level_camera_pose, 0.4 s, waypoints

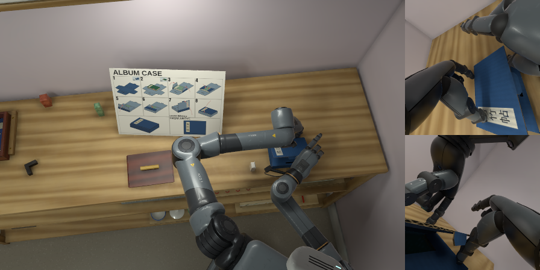R 422 1339 492, 57 58 58, 40 -81 42, 69, tips 18 -11 121, 29 105 124, 6 43 75, -13 40 67. L 332 1377 552, -20 97 -12, -83 -23 -50, 56, tips 17 3 123, 28 -95 125, 6 -44 75, -13 -40 67. Base. Camera 2209, 0 93 38, 100 0 0
R605835373557558558540419542069t500500500i500500500m500500500r500500500 L583844388480597488417477450056t500500500i500500500m500500500r500500500 B500500500

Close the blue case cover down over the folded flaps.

R606836373557558558540418542075t503494498i500501499r500499500 L583846388481597488418477448056i500501500m500500499
